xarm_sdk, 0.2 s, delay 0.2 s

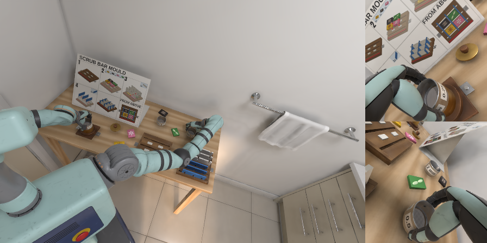R 125 -737 30, 0 0 -100, 94 34 0, 51, tips 13 7 105, 17 70 105, 3 71 105. L 450 -241 71, 0 0 -100, -68 74 0, 62, tips 12 -2 105, 18 -77 105, 3 -77 105. Base. Camera -186 -141 893, 36 -53 -77, -62 -75 23
right.set_servo_cartesian([125.3, -736.8, 30.1, 179.9, 0.0, 110.0])
right.set_gripper_position(536)
right.move_thumb(13.0, 7.0, 104.9)
right.move_index(17.5, 70.3, 105.5)
right.move_middle(3.2, 70.5, 105.3)
left.set_servo_cartesian([449.7, -241.0, 71.3, 179.9, 0.2, -137.5])
left.set_gripper_position(655)
left.move_thumb(12.3, -2.3, 104.6)
left.move_index(17.7, -77.1, 105.1)
left.move_middle(3.0, -76.9, 105.4)
base.move(0.0, 0.0, 0.0)

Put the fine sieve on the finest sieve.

right.set_servo_cartesian([131.2, -732.1, 48.6, 180.0, 0.0, 110.0])
right.set_gripper_position(378)
right.move_thumb(13.7, 25.2, 103.0)
right.move_index(17.0, 58.0, 104.4)
right.move_middle(3.5, 63.1, 104.3)
left.set_servo_cartesian([451.3, -240.4, 93.4, 179.9, 0.2, -137.0])
left.set_gripper_position(737)
left.move_thumb(12.3, 1.9, 104.6)
left.move_index(17.7, -80.1, 105.1)
left.move_middle(3.0, -80.9, 105.4)
